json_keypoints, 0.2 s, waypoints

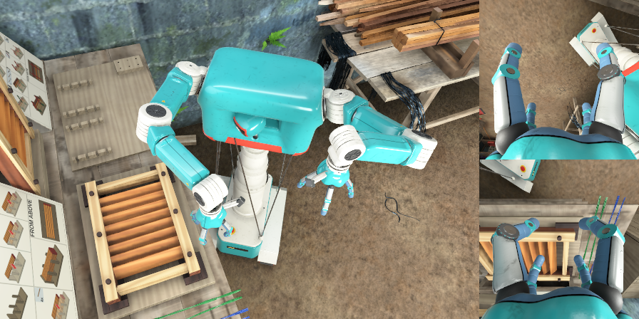R 544 -66 222, -1 1 -100, 97 -22 -2, 80, tips 0 -46 123, 46 0 123, 0 47 123, -46 0 123. L 414 237 343, 0 0 -100, 0 -100 0, 126, tips 0 73 123, 73 0 123, 0 -73 123, -73 0 123. Base. Camera 1022 48 1253, -58 -6 -81, -19 98 6
{"right": {"points": [545.4, -67.7, 341.9, 495.1, -54.9, 222.7, 592.5, -77.2, 221.1], "thumb": [0.0, -46.5, 123.0], "index": [46.4, 0.0, 123.0], "middle": [0.0, 46.8, 123.5], "ring": [-46.4, 0.0, 123.3]}, "left": {"points": [414.7, 237.0, 463.5, 414.2, 164.2, 343.4, 414.8, 310.3, 343.6], "thumb": [0.0, 72.7, 123.1], "index": [72.8, 0.0, 123.1], "middle": [0.0, -72.8, 123.1], "ring": [-72.8, 0.0, 123.1]}, "base": [0.0, 0.0, 0.000]}

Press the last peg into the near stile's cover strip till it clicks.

{"done": true}
